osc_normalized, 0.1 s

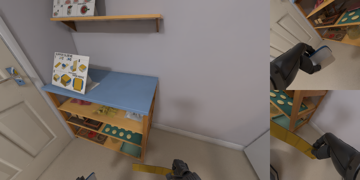R 375 -221 537, -3 4 -100, 100 -6 -3, 0, tips 16 39 124, 22 52 126, 5 51 125, -13 49 121, -27 49 109. L 261 334 521, 16 16 -97, -64 -74 -22, 40, tips 16 -17 125, 21 -73 126, 4 -72 125, -13 -70 122, -28 -69 109. Base. Head 5 28. Camera 137 9 1327, 82 8 -56, 9 -100 -1

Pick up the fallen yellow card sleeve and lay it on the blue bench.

[-0.001, -0.040, 0.099, 0.068, 0.046, -0.058, 1.00, 0.000, 0.000, 0.000, 0.000, 0.000, 0.000, 0.000, 0.000, 0.000, 0.000, 0.000, 0.000, 0.000, 0.000, 0.000, 0.039, -0.017, 0.073, 0.018, -0.057, -0.058, 0.47, 0.000, 0.000, 0.000, 0.000, 0.000, 0.000, 0.000, 0.000, 0.000, 0.000, 0.000, 0.000, 0.000, 0.000, 0.000, 0.000, 0.000, 0.000, 0.000, 0.000]
